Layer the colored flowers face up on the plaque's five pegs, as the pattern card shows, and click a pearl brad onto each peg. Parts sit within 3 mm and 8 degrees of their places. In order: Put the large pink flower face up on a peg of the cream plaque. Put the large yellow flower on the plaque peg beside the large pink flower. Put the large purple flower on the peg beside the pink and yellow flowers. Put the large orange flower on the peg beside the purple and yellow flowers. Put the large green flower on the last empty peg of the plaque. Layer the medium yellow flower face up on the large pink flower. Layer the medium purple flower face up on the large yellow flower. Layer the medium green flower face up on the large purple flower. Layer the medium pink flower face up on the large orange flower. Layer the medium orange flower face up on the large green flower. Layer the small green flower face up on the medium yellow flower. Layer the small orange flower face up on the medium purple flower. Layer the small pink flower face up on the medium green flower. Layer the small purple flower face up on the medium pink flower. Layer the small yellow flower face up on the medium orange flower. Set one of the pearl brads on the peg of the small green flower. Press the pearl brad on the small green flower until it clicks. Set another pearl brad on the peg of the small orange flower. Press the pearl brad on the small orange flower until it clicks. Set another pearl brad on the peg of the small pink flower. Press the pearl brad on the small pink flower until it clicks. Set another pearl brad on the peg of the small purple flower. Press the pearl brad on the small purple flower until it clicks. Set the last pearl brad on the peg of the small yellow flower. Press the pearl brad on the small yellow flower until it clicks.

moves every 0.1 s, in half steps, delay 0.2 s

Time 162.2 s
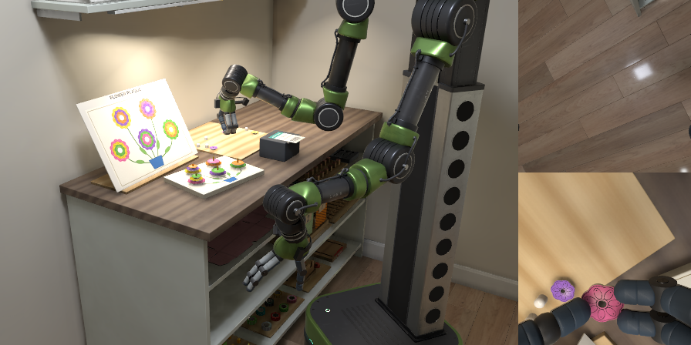C522 R469658728498600505547505412016t500482629i512515630m488515630e560633709 L514691536466594498585531542126t500575645i512426647m488426647e586626582

R488486344500494500500
R487494342501494502500
R490502345501494502500
R493510357501494502500
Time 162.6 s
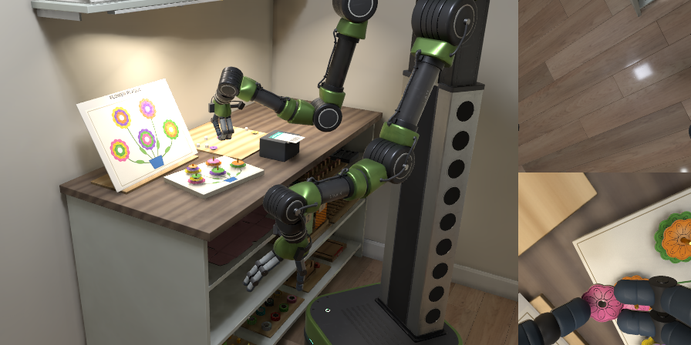C522 R467656702497600506549506413016t500482629i512515630m488515630e556631703 L514691536466594499585531542126t500575645i512426647m488426647e586626582

R496516374500494500500m500496498
R498522405500494500500
R500522434500494500500
R501516465
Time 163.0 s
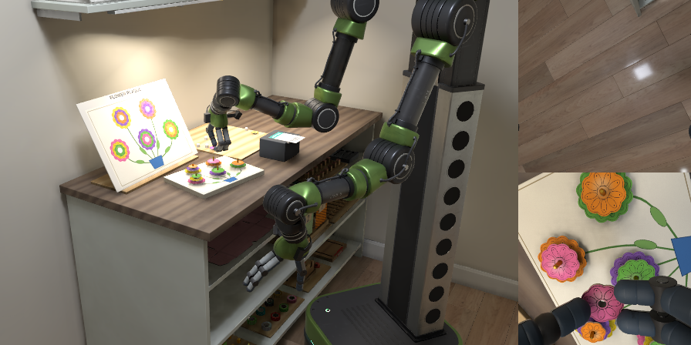C522 R466658680496600507552508415016t500482629i512515630m488515630e551630696 L514691536466594499585531542126t500575645i512426647m488426647e586626582

hold
hold
R502500501
hold
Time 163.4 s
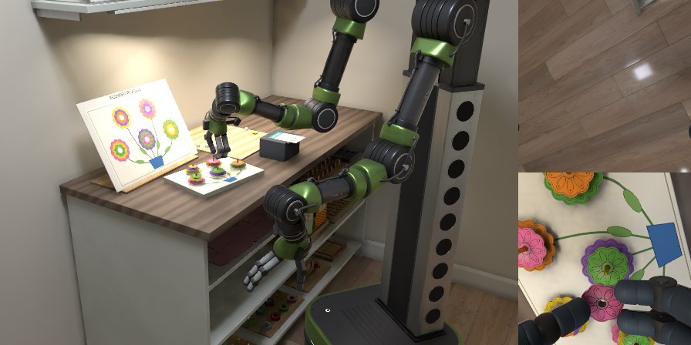C522 R465660675496600507554508416016t500482629i512515630m488515630e551629695 L514691536466594499585531542126t500575645i512426647m488426647e586626582

hold
hold
hold
R501498504
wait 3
R505512503501500502500
R509524504502498501500t500503499i500498500m500497499
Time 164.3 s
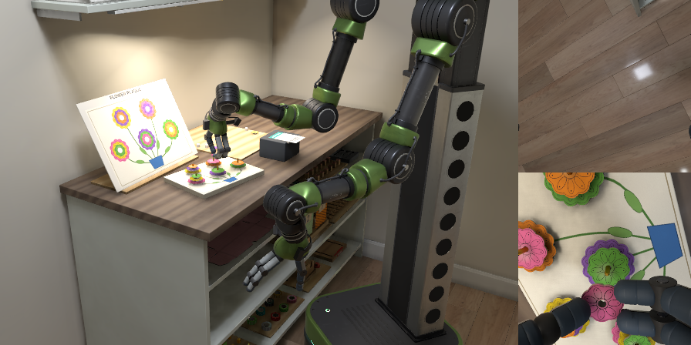C522 R465660675496600506554508416016t500482629i512515630m488515630e551630695 L514691536466594499585531542126t500575645i512426647m488426647e586626582

R511530503504498501500i500499500
R509526504m500498499
R505522503t500502499
R503518503
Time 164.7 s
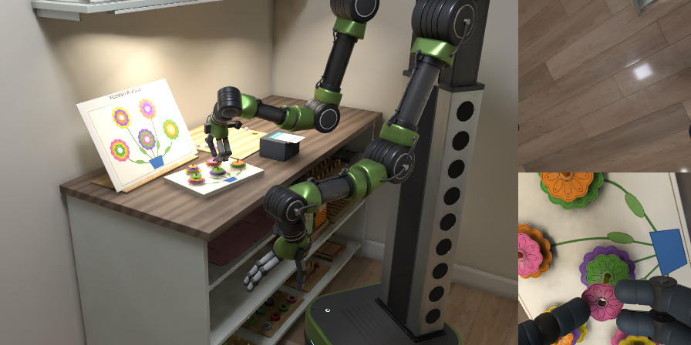C522 R467664676496600508554509417016t500482629i512515631m488515630e553630696 L514691536466594499585531542126t500575645i512426647m488426647e586626582

R502518501
R502518501
R502524501
R501530502
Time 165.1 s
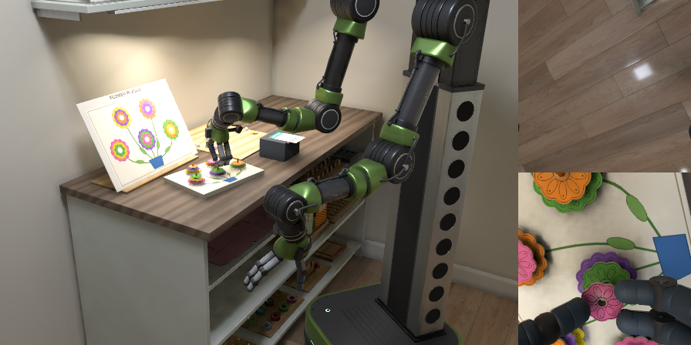C522 R467668676496600508554509417016t500482629i512515631m488515630e554630696 L514691536466594499585531542126t500575645i512426647m488426647e586626582

R502524501
hold
hold
hold
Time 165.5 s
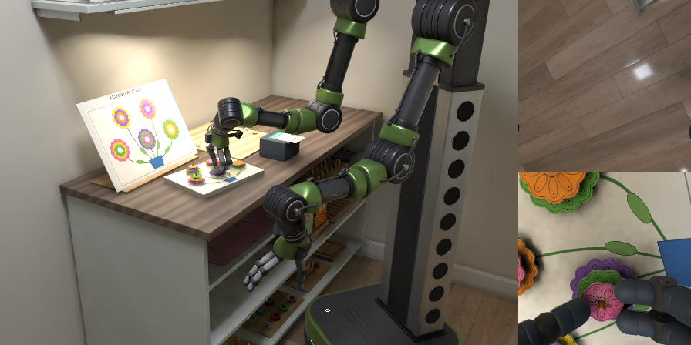C522 R467672676496600508554509417016t500482629i512515631m488515630e555631697 L514691536466594499585531542126t500575645i512426647m488426647e586626582

R501500502
hold
hold
Rm500499499
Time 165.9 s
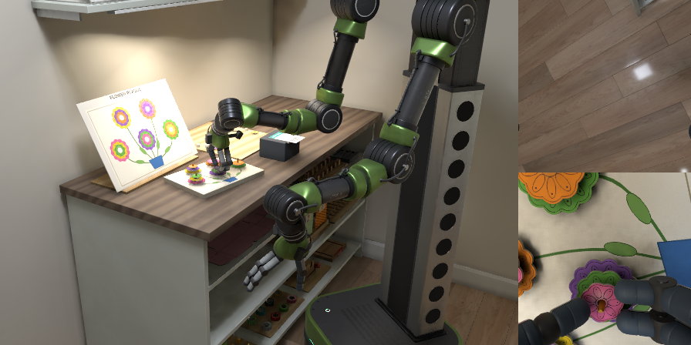C522 R467672676495600508554510417016t500482629i512515631m488515630e555631697 L514691536466594499585531542126t500575645i512426647m488426647e586626582

hold
hold
hold
hold
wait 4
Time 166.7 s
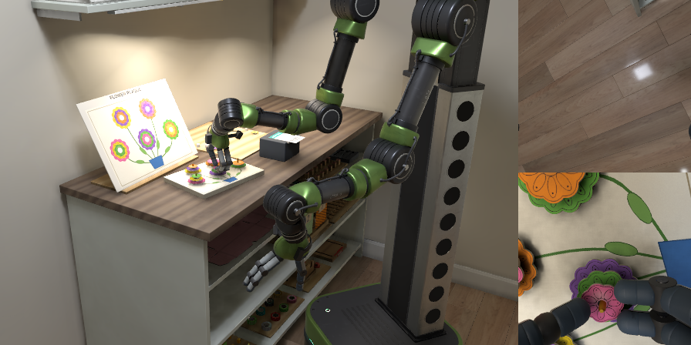C522 R467672676496600508554510417016t500482629i512515630m488515630e555631697 L514691536466594499585531542126t500575645i512426647m488426647e586626582

hold
hold
hold
hold
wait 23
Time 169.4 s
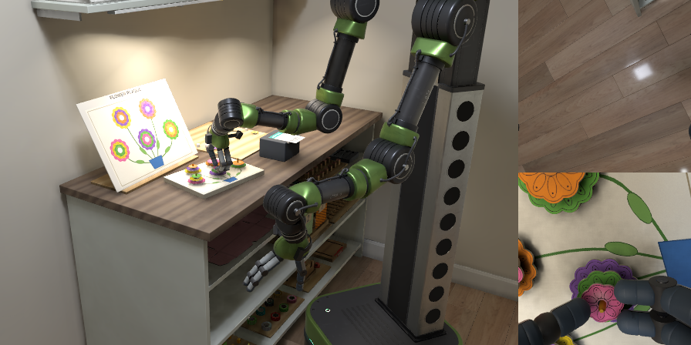C522 R467672676496600508554510417016t500482629i512515630m488515630e555631697 L514691536466594499585531542126t500575645i512426647m488426647e586626582

hold
hold
hold
hold
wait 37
